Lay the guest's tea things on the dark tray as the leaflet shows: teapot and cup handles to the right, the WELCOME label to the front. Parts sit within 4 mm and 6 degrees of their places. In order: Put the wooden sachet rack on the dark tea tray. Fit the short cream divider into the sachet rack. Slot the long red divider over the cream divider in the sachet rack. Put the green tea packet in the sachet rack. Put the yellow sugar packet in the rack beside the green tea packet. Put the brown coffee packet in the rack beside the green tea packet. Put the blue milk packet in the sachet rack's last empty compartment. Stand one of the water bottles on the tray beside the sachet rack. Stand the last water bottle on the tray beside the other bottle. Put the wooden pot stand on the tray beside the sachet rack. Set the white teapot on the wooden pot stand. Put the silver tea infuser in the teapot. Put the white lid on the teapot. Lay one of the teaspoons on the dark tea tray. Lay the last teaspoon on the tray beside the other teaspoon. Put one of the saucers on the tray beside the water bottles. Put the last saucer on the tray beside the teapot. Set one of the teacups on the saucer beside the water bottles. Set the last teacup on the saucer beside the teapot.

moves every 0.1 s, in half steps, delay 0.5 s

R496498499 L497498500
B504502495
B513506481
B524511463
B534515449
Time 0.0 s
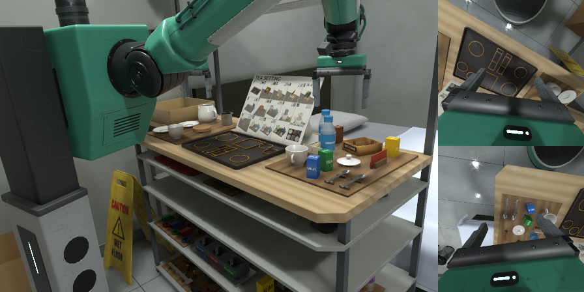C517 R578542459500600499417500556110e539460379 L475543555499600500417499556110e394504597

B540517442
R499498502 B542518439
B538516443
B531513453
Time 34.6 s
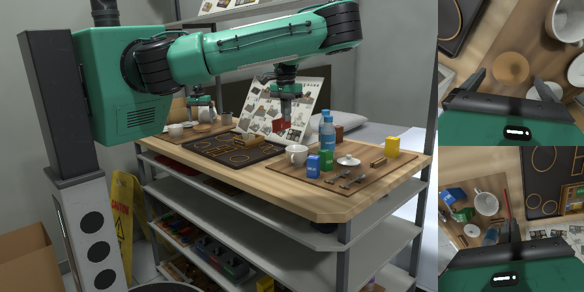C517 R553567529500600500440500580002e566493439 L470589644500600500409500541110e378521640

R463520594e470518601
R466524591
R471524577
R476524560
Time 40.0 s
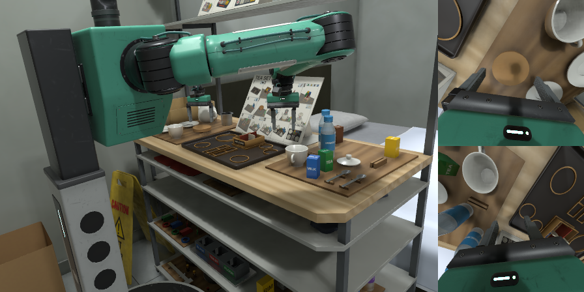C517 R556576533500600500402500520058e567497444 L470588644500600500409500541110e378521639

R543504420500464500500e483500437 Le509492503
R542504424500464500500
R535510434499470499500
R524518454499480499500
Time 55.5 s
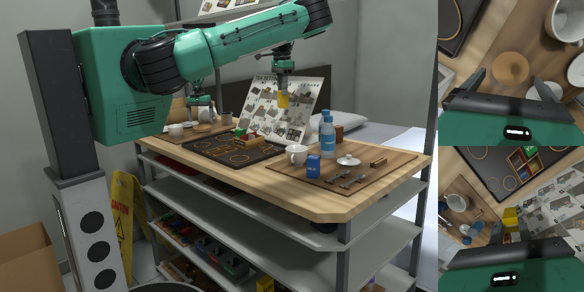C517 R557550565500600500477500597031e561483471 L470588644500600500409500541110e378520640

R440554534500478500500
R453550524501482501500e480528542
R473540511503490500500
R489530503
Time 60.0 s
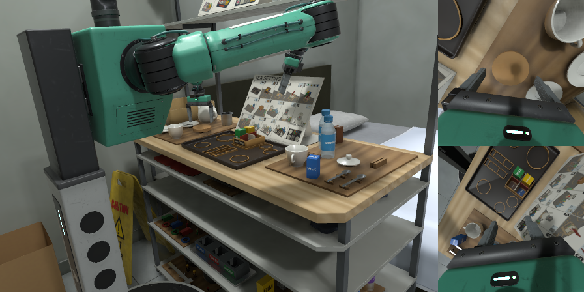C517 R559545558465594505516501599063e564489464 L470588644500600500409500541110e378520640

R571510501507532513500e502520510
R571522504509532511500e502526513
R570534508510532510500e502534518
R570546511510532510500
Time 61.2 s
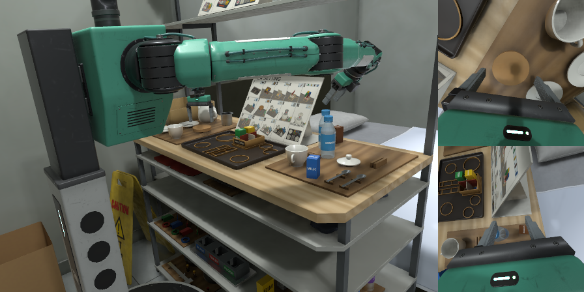C517 R605561559461577550579501561063e566507460 L470588644500600500409500541110e378520640

hold
hold
hold
hold
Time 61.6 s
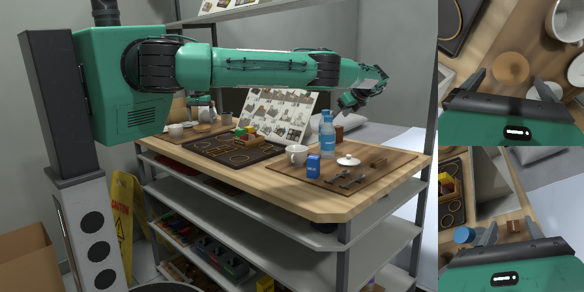C517 R612576560467572562589501546063e565518462 L470588644500600500409500541110e378520640

hold
R496498499
hold
R496496499
hold
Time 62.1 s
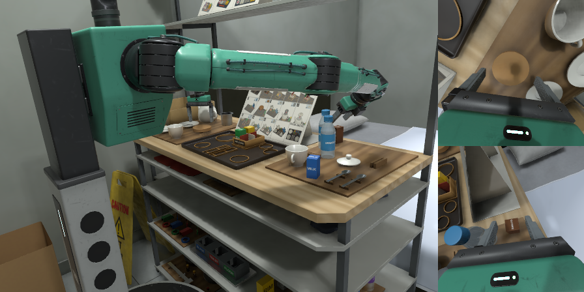C517 R613578560469571563590500544063e565520461 L470588644500600500409500541110e378520640

hold
hold
R498520496499500501500
R500540494
R498540496
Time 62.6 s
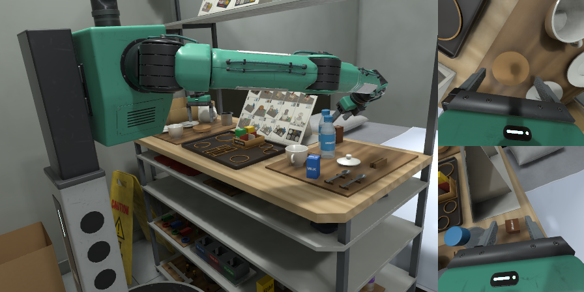C517 R612578561469571563590500544063e565520461 L470588644500600500409500541110e378520640

R497530497501500501500
R497514497
hold
hold
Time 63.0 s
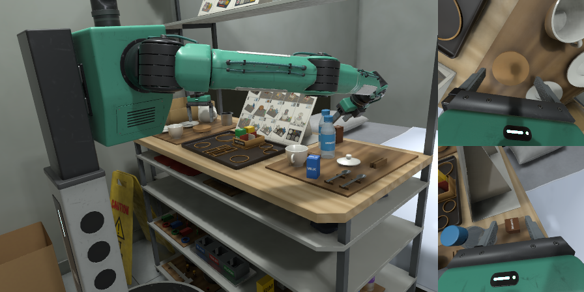C517 R612581560468571563590501544063e564521462 L470588644500600500409500541110e378520640

R497498497500500500460
R497498497500500500460
R497498497500500500460
R497498497500500500464
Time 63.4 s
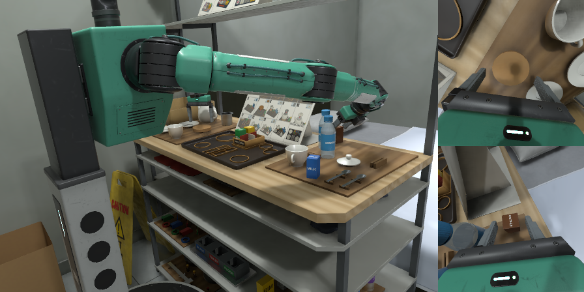C517 R613587560468571563590501544063e563525464 L470588644500600500409500541110e378520640

hold
hold
R497488497
R497472497
R497452497
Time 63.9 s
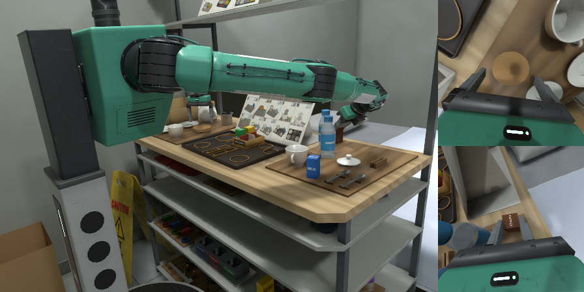C517 R613587560468571563590502544034e563525464 L470588644500600500409500541110e378520640

R496436499e505464494
R494420497
R491408497
R482400496500498500500
R470400491
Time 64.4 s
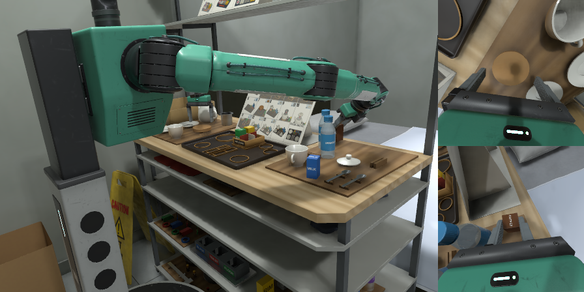C517 R613583560468571563590502544034e563524463 L470588644500600500409500541110e378520640

R454408487500498500500e506448456
R439418483500496500500
R423434482
R412452485500494500500
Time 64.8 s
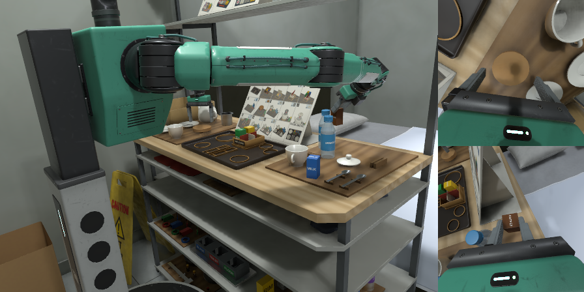C517 R611566560468571563590501544034e566515458 L470588644500600500409500541110e378520640

R402470490
R397486496501494501500e498486468
R395500503501492501500
R396510509499492501500
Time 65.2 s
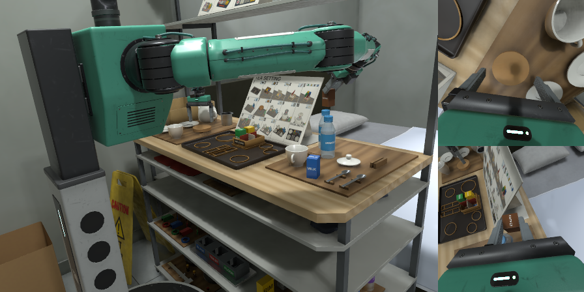C517 R600546558467571562589501546034e567503447 L470588644500600500409500541110e378520640

R399520514499494501500
R401528517500494500500
R404534520501494501500
R407538522501494501500e502502527
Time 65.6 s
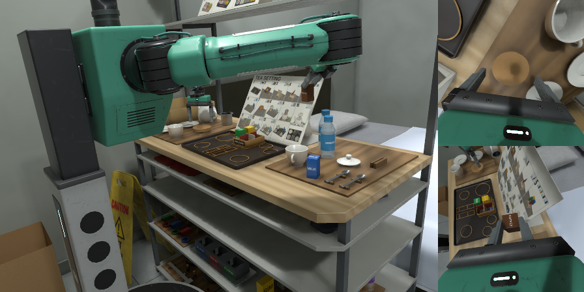C517 R579541556465571561587501549034e566499435 L470588644500600500409500541110e378520640

R410544525e502502535
R412548524500496500500
R414554521500494500500
R420558518500494500500
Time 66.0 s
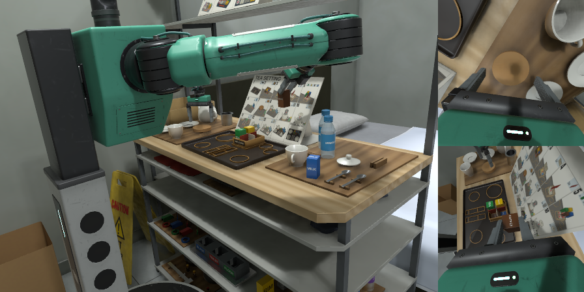C517 R557547560462571559585501553034e566499435 L470588644500600500409500541110e378520640

R430554513
R445550509500498500500
R463542504
R482536499500498500500e500514514
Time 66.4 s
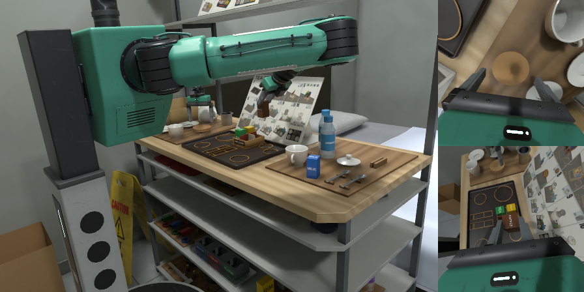C517 R537557565459571558583501556034e567500441 L470588644500600500409500541110e378520640

R493524496e499514510
Re500506506
R500500497
hold
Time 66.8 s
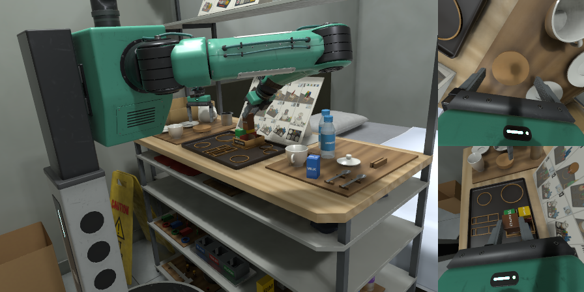C517 R523569568458571556581502559034e567503449 L470588644500600500409500541110e378520640

hold
hold
hold
R500498497
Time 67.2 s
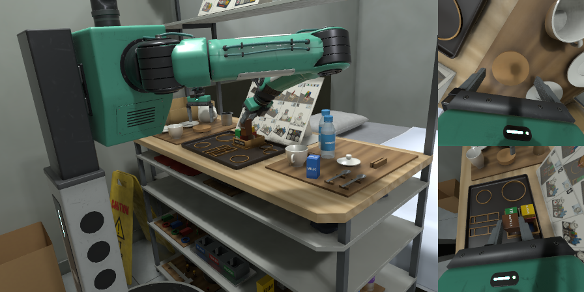C517 R522573568457571556581502559034e567505451 L470588644500600500409500541110e378520640

hold
R500498497
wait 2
R501500496503500500500
R500502494
R500510494
R498518496
R499528499
R499534499
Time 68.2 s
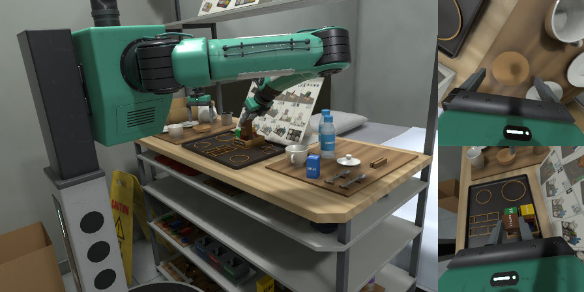C517 R522573568457571556581502559034e567505451 L470588644500600500409500541110e378520640

R500534497
R498532496
R500526497
R499518499
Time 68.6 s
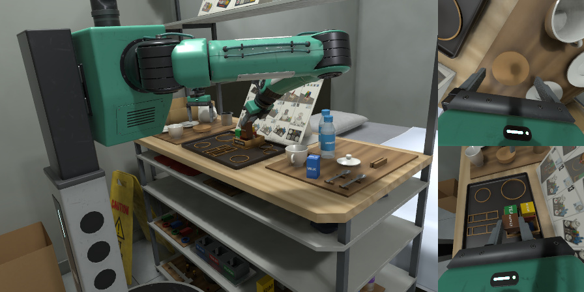C517 R522577568457570557581501559034e567507451 L470588644500600500409500541110e378520640

R499508499
R499500499500500500510
hold
hold
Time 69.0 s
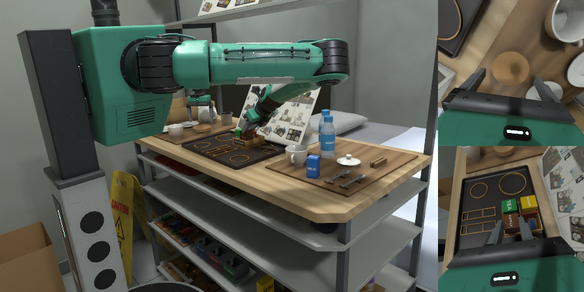C517 R522584568457570557581501559034e566512452 L470588644500600500409500541110e378520640

hold
R498494496
R498484496
R501470493
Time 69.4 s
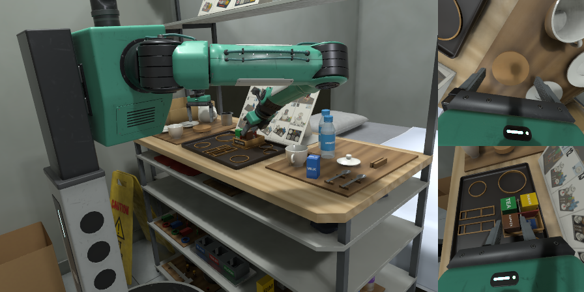C517 R522586568457570557581501559044e566514452 L470588644500600500409500541110e378520640

R509462479497498497500e502472486
R517462458493494493518
R529466434488492489500
R539474415483490486500
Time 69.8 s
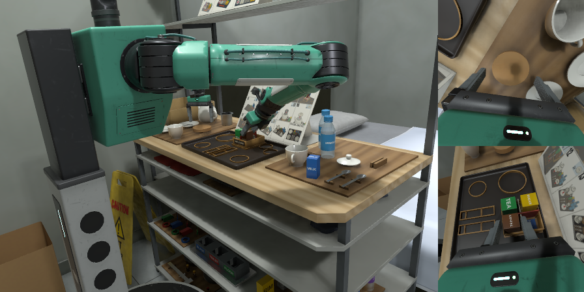C517 R522586568457570557581501559044e566513452 L470588644500600500409500541110e378520640

R544480407481488485500
R545484405481488485500e494466445
R545488405481488485500
R543488405481488482500
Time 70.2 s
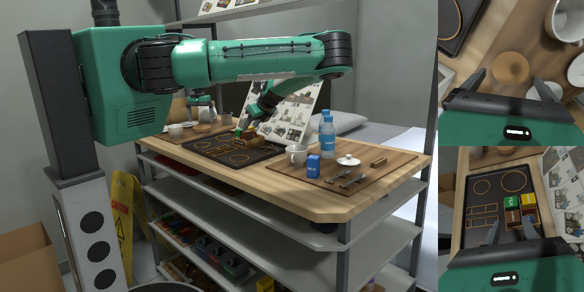C517 R525578562458574553579500561059e567507448 L470588644500600500409500541110e378520640

R544492404481488482500
R545494403481488482500e487482447
R548496402481488482500e484478447
R547498404482488481500
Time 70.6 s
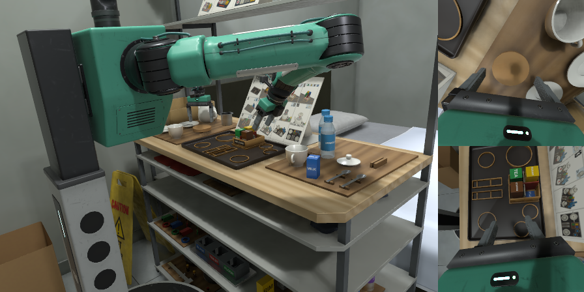C517 R535574542464584539574500568062e566500434 L470588644500600500409500541110e378520640

R547502404482488481500
R548504405482488481500
R548506405482488481500e480502448
R547508407484488479500e477498448
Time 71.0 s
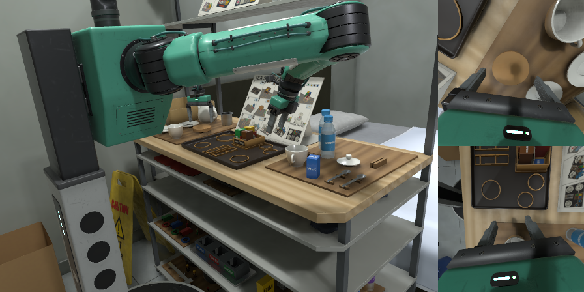C517 R545572521473593525567500574062e563495420 L470588644500600500409500541110e378520640

R544512412485488481500
R537516423488490483500
R527522446491494489500
R516526468493496493500
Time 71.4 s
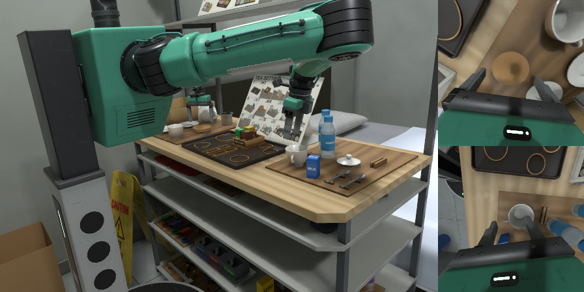C517 R556573501485598511561500580062e559494407 L470588644500600500409500541110e378521640

R507518487
hold
hold
hold
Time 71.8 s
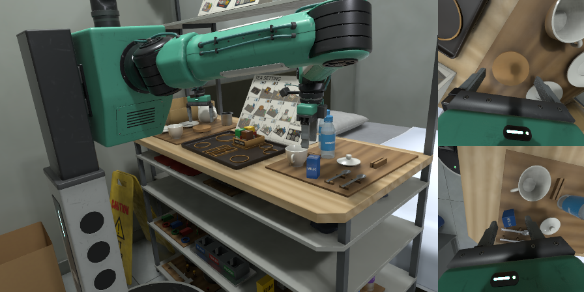C517 R565576483497600502554500584062e553495395 L470588644500600500409500541110e378520640

hold
hold
R497498500
hold
hold
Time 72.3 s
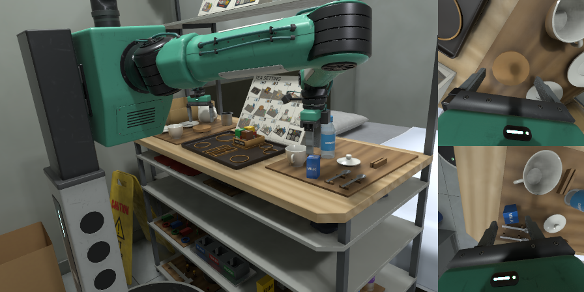C517 R566579481499600499553501585062e553497393 L470588644500600500409500541110e378520640

hold
R499520499501500499500
R501542499e507522510
R501542499
R500530497
R497514497
hold
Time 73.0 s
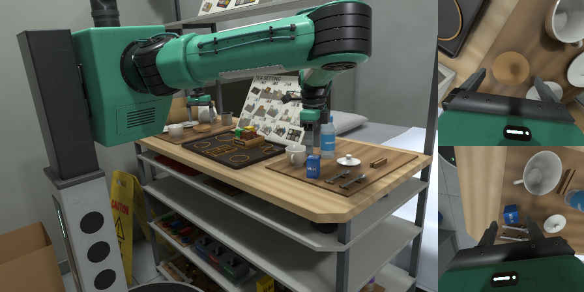C517 R566579481499600499553501585062e553497393 L470588644500600500409500541110e378520640

R497498500
R499498499500500500471
hold
hold
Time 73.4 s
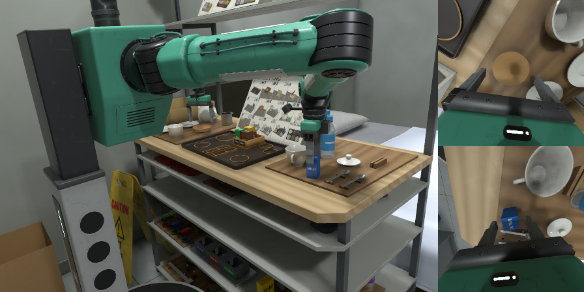C517 R567588481500600500553500585062e554500394 L471588644500600500409500541110e378520640

hold
R499496501501500499497
R499482501500500500497
R497462503500502500500
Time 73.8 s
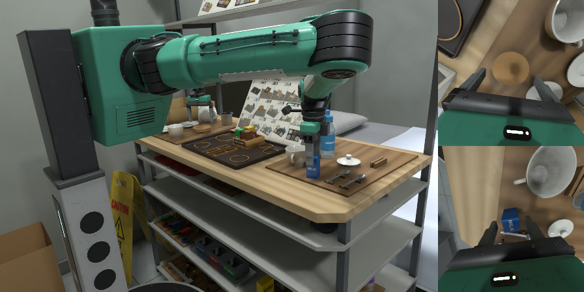C517 R566588481500600500553500585054e554500395 L470588644500600500409500541110e378520640

R492446512500504500500
R487434526500506500500
R480430550500508500500
R474434569500508500500e527462562
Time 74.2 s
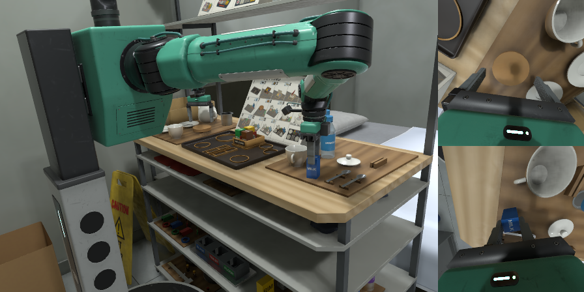C517 R566588481500600500553500585035e554500394 L470588644500600500409500541110e378520640

R468446583500510500500
R466456591500510500500
R463466594500510500500
R462474596500510500500e526472607
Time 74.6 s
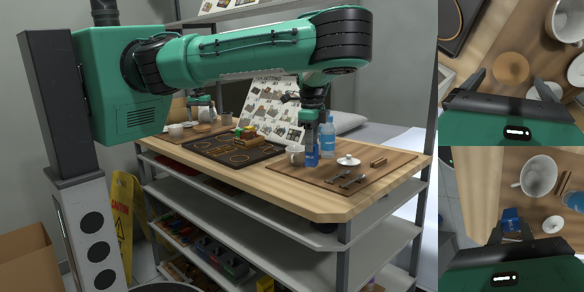C517 R565577484500600500555500583035e554498395 L470588644500600500409500541110e378520640

R463484597500510500500e520474610
R462490599501508501500e514482610
R462494599501508501500e509490610
R463498597501510501500e503496610
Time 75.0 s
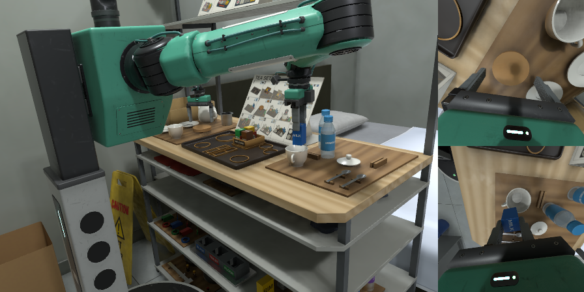C517 R559565502500600500561500579035e560491410 L470588644500600500409500541110e378520640

R462504596501510499500e497500608
R462508596501508499500e492504608
R463514597501508501500e487512604
R464518596501510501500e480512605
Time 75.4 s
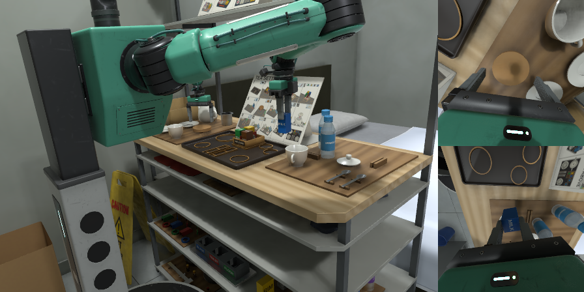C517 R551562523500600499567501574035e564485434 L470588644500600500409500541110e378520640

R466522591501510499500
R467524587501510499500
R471528574503510500500
R478528559503510500500
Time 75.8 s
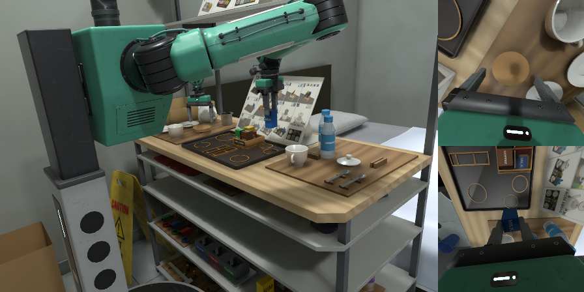C517 R543563545500600499572501569035e564484458 L470588644500600500409500541110e378520640

R487528531
R495526511501504499500
R500516500
hold
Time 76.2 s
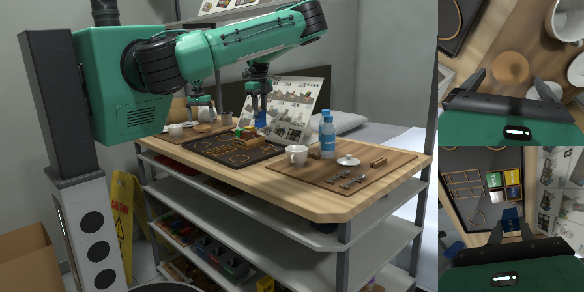C517 R536568566499600499577501564035e559488480 L470588644500600500409500541110e378520640

hold
hold
hold
hold
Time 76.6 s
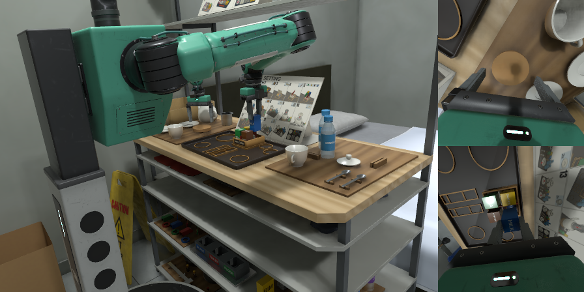C517 R532575575499600499581501559035e555493489 L470588644500600500409500541110e378520640

R501498496
hold
R501498496
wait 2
R498504496
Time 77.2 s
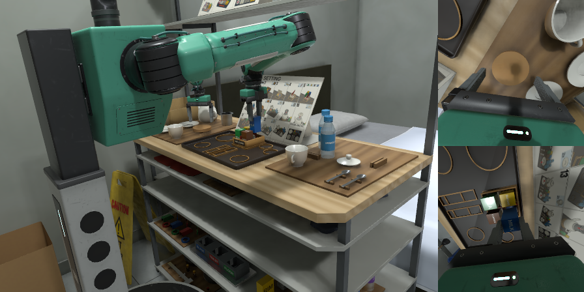C517 R532575576500600500581501559035e555493489 L470588644500600500409500541110e378520640

R498510496e497504506
R500512497e497504506
R499512499
R499522499
R500532497
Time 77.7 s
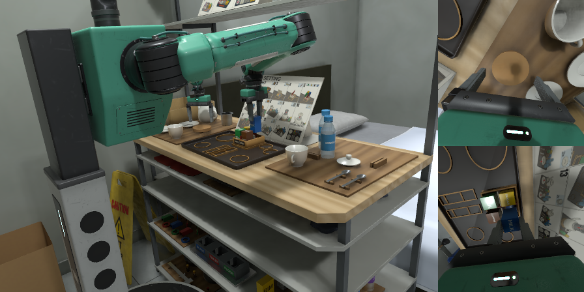C517 R533575575500600500581501559035e556493489 L470588644500600500409500541110e378520640

R500536497
R500532497
R500524497501500501500
R500518497
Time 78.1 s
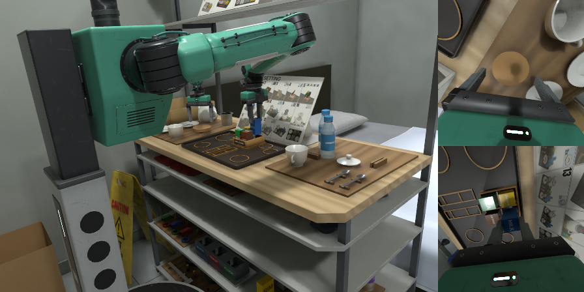C517 R532578575500600500581501559035e555494489 L470588644500600500409500541110e378520640

R500508497
hold
hold
R500500497500500500503
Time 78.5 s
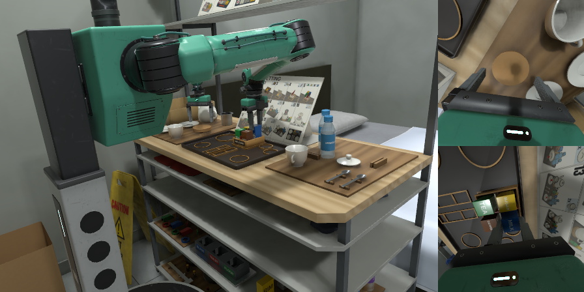C517 R532585575499600500581501559035e555498491 L470588644500600500409500541110e378520640

hold
R500490497
R498472496
R498454496e499472499
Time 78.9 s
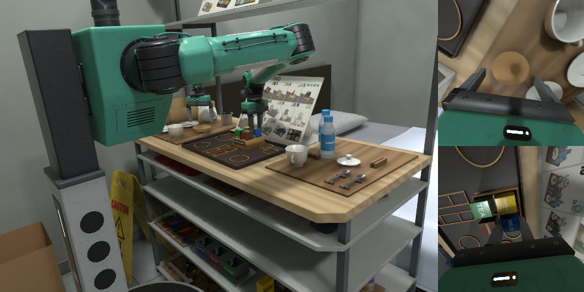C517 R532588575499600500581501559035e555500491 L470588644500600500409500541110e378520640

R500442497
R514442491500496500500
R539450479500490500500
R563456469500486500517
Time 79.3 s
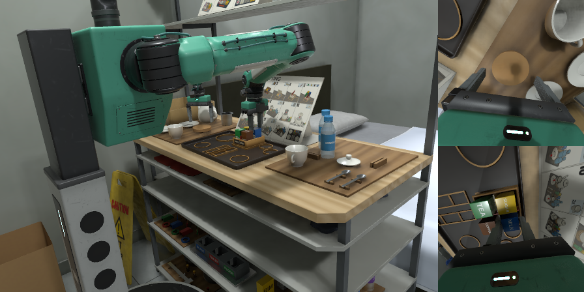C517 R532587575499600500581501559038e555500491 L470589644500600500409500541110e378520640

R575456461500484500500
R580458460500482500500e516486454
R580462460499480499500e513488457
R580464460499480499500e512492461
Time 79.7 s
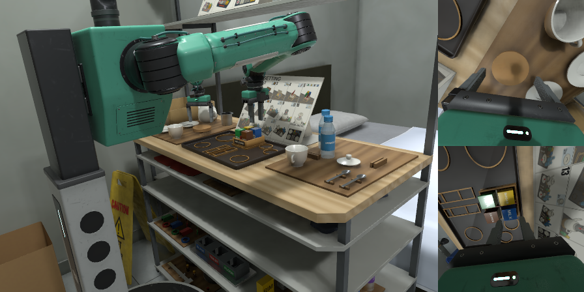C517 R535575574499600500579501561038e556493488 L470588644500600500409500541110e378520640

R582468457499482501500e512498461
R585472457500482500500e510500463
R585476457500480500500e508500469
R585478457500480500500
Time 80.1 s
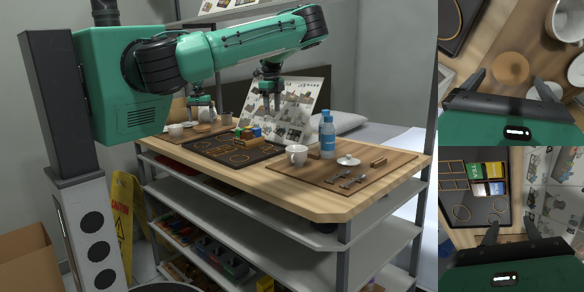C517 R551566567499600500571501571055e560490477 L470588644500600500409500541110e378520640

R585482457499480499500
R582488460499482499500
R574492463501482499500
R560500469501486499500
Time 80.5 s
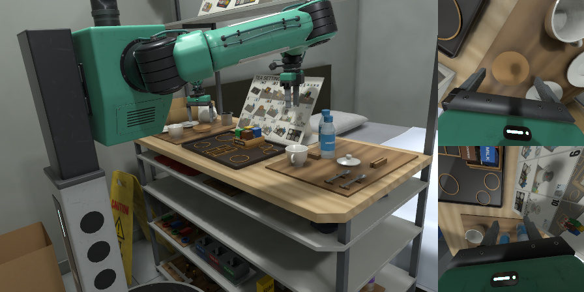C517 R570560558499600499559501580055e563488467 L470588644500600500409500541110e378520640

R540510478500492500500e502510504
R521512487499496499500e500506508
R507506496e499504507
hold
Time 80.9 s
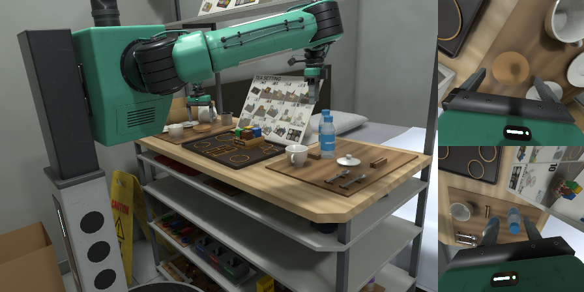C517 R588557549499600499547501588055e564489461 L470588644500600500409500541110e378520640

hold
hold
hold
hold
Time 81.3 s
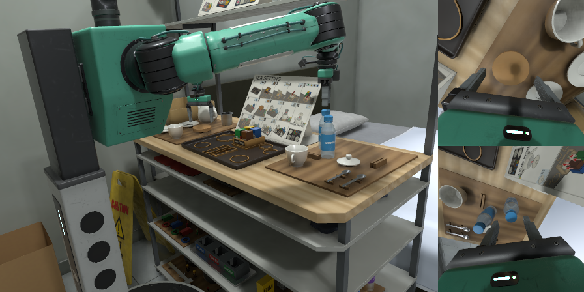C517 R596559546500600499541501591055e565491459 L470588644500600500409500541110e378520640

R497498497
hold
R499498499
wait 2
R497522497501498501500
R497544497
R500544497
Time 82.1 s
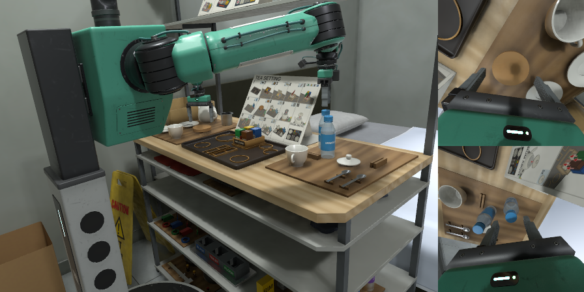C517 R596559546500600499541501591055e565491459 L470588644500600500409500541110e378520640

R501532499
R499516499501500499500
hold
hold
hold
